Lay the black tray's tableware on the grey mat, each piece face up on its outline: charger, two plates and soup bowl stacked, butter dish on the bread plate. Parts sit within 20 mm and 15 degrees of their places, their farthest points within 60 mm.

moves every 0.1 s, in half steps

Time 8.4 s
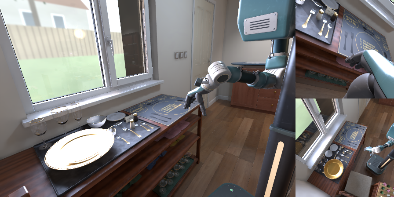C518 R561572411500600500448500585096t515488623i521606624m504606625r487607622l472604602e654538409

hold
B500501503
B499502511
B499504523
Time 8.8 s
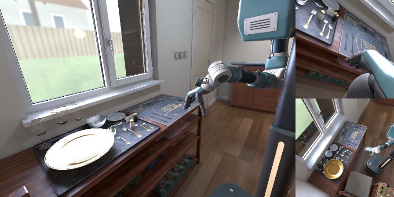C518 R561572409500600500446500584096t515488623i521606624m504606625r487607622l472604602e654538409

B498506536
B498508547
B496510557
B496512565
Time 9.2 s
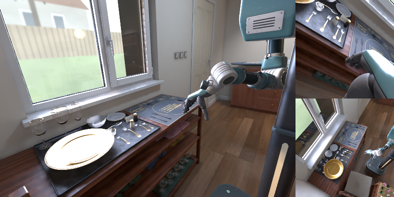C518 R557572396500600500435500576096t515488623i521606624m504606625r487607622l472604602e650538408

B495513572
B495514578
B495514583
B495514585
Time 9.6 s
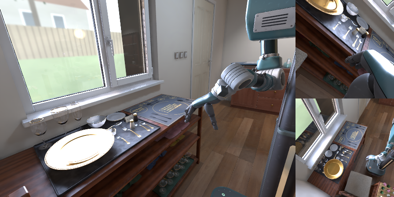C518 R556572374500600500420500560096t515488623i521606624m504606625r487607622l472604602e644538406

B494514586
B494515585
B495515582
B495514577
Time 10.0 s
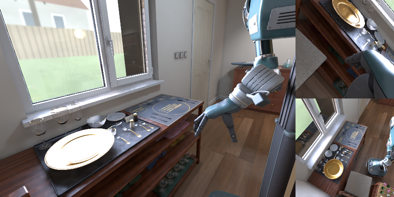C518 R561572350500600501408500540096t515488623i521606624m504606625r487607622l472604602e639538402

B496512570
B496511563
B497509554
B497508544
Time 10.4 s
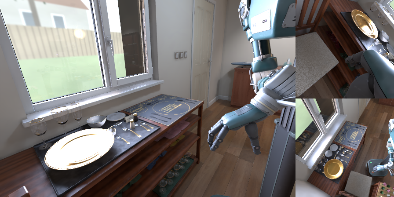C518 R566572335500600501403500525096t515488623i521606624m504606625r487607622l472604602e635538398

B498505533
B499504521
hold
hold
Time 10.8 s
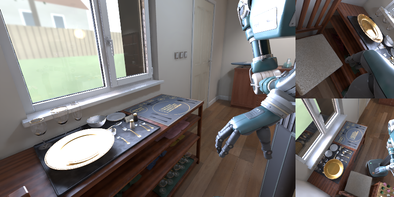C518 R570572329500600501402500519096t515488623i521606624m504606625r487607622l472604602e634538397

hold
hold
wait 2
R500504500
R500514500e500514500
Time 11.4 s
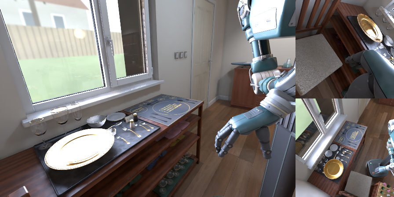C518 R569572330500600500402500519096t515488623i521606624m504606625r487607622l472604602e634539397

R500530500e500530500
R500544500e500544500
R500554500e502546501
R500554500e500546503
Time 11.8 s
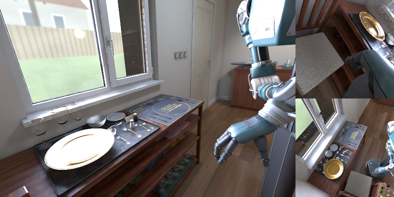C518 R569581330500600501402500519096t515488623i521606624m504606625r487607622l472604602e634546397

R500548500e500544500
R500542500e500544500
R500544500e500544500
R500544500e500544500
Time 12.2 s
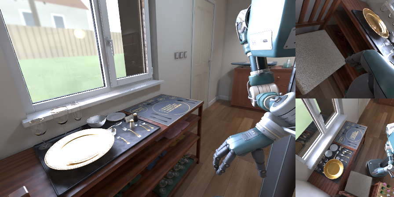C518 R569590330500600501402500519096t515488623i521606624m504606625r487607622l472604602e634555397

R500544500e500544500
R500542500e500544500
R500542500e500544500
R500536500e501544498
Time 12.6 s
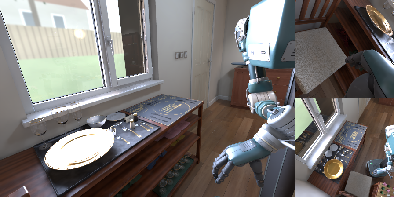C518 R569599330500600500402500519096t515488623i521606624m504606625r487607622l472604602e634563397

R500524500e500536497
hold
hold
hold
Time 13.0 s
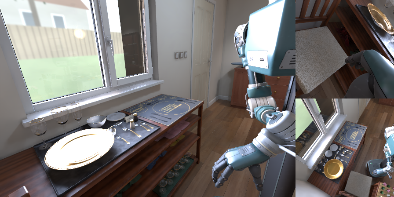C518 R569602330500600500402500519096t515488623i521606624m504606625r487607622l472604602e634568397

hold
hold
R500516500t500505501i500495501m500495500r500495500l500497502e485504511
R501538498t500510501i500490501m500489500r500489500l500492504e469510522
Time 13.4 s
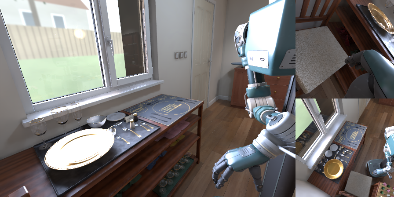C518 R570604329500600501402500519096t515491624i521602625m504604625r488604622l472603603e633568397

R502572501t500511501i500488501m500488500r500488500l500491504e448512534
R501600498t500513500i500488500m500488500r500488500l501492504e433512538
R500624500500498500500t500512500i500489500m500488500r500488500l501494503e418506535
R499634502t500512500i500489500m500488500r500488500l500491503e427500519
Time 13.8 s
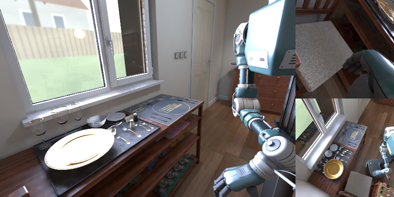C518 R569624329499600501402499518066t515506624i521587626m504588625r488588622l473593608e620570404

R494632505t500513500i500489500m500488500r500488500l500489502e456496500
R489618509500500503500t500512500i500488500m500488500r500488500l500488500e478496487
R470580521500498510500t500510500i500488500m500488500r500488500
R449538537503496517500t500509500i500495500m500493500r500495500
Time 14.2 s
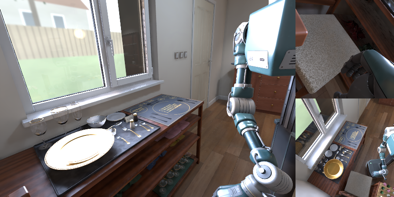C518 R566644332497600502402497518041t515518624i521574626m504575625r488575622l473578610e613570403

R425492557504494522500t500502500i500494500m500495500r500495500l499495499
R411462566503492527500t500503500m500496500r500497500
R402446572503492530500t500499500i500499500m500499500l500494500
R399444573503494530500t501510498i500495499m500497499
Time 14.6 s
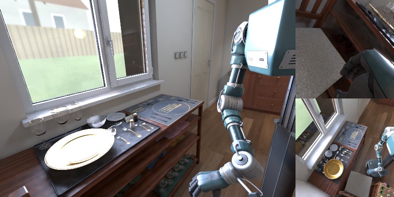C518 R546637346477597503403477512032t515522624i521569626m504569625r488569622l472572609e607570415

R398444574503494530500t500502500i500499500m500499500
R400444574503494530500t500505499i500496499m500498499l500499500
R400444574504494532500t499498501i500501500m500500501e458482569
R400444574502494531500i500501500e455478566
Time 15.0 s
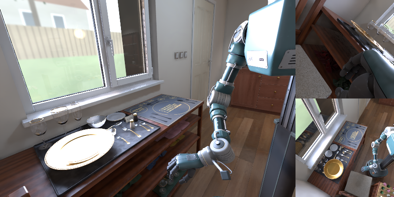C518 R525625361457590504410457508026t515527624i521567625m504568625r488569622l472571609e600568429

R400446574502494531500e456474565
R400446574502494531500
R399446573502494531500
R399444573502492531500m500500499
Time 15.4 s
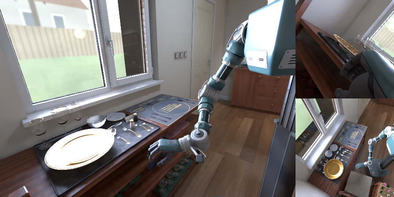C518 R503614376439579503421439503028t515525625i521568625m504568626r488569622l472571609e591563441

R399446573501492530500e459466547
R400446574501494530500e457464540
R398452574501494530500e455464529
R399460573501494530500e456466517
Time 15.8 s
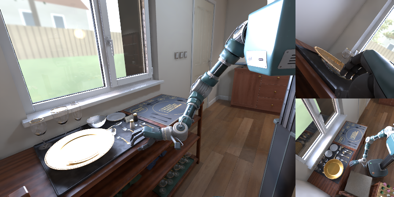C518 R482603391424565500435424499028t515525625i521568625m504568625r488569622l472571609e583556449

R403474571499494529500e453470501
R413486563499494526500
R433496548499494522500
R456500530500496514500
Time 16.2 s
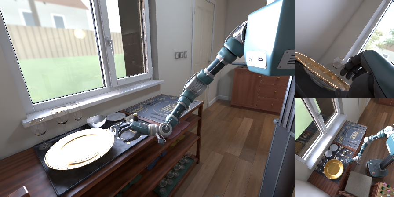C518 R466600402415552497448415497028t515525625i521568625m504568625r488569622l472571609e574551447

R481500513
hold
hold
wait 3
R502500497
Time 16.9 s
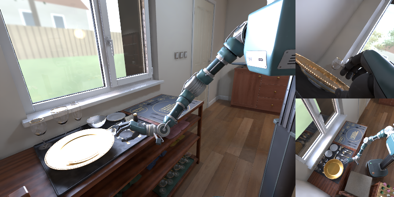C518 R464600404414550496450413497028t515525625i521568625m504568625r488569622l472571609e573550446

hold
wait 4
R502496497e501506506
Re501512513
R503498500e501516516
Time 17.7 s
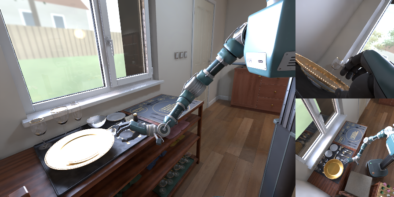C518 R464600404414550496450414497028t515525625i521568625m504568625r488569622l472571609e573551447

Re500516517
Re500520517
Re500524520
Re502528521
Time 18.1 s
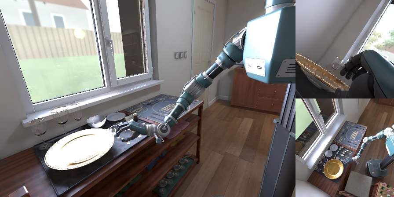C518 R464600404414550496450413497028t515525625i521568625m504568625r488569622l472571609e574555451

Re501530523
Re501532523
Re501532523
Re502532521
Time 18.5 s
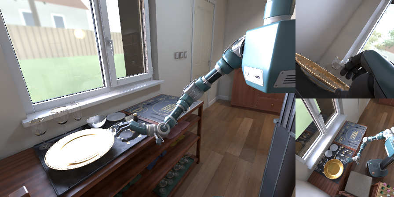C518 R464600404414550496450414497028t515525625i521568625m504568625r488569622l472571609e574562455

Re500532520
Re499532519
Re500532517
Re498532516
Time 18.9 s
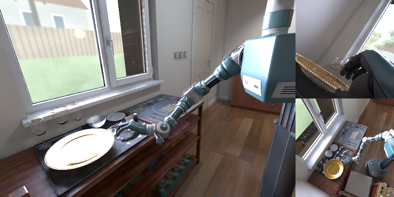C518 R464600404414550496450414497028t515525625i521568625m504568625r488569622l472571609e575568460

R501498498e498532516
Re497532515
Re497532515
Re497532515
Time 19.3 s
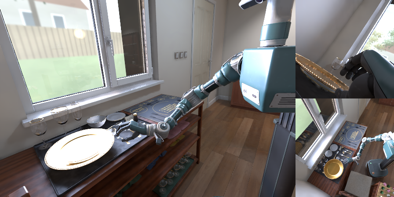C518 R464600404414550496450413497028t515525625i521568625m504568625r488569622l472571609e575574463

R501500498e495532514
Re495530514
Re495530511
Re496526509
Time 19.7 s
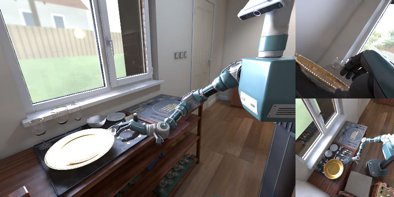C518 R464600404414550496450413497028t515525625i521568625m504568625r488569622l472571609e574580466

Re495520507
Re497514505
R501500498e495512504
Re496510502
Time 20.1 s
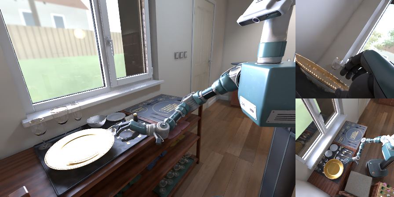C518 R464600404414550496450413497028t515525625i521568625m504568625r488569622l472571609e573584467

hold
hold
hold
hold
R492510497
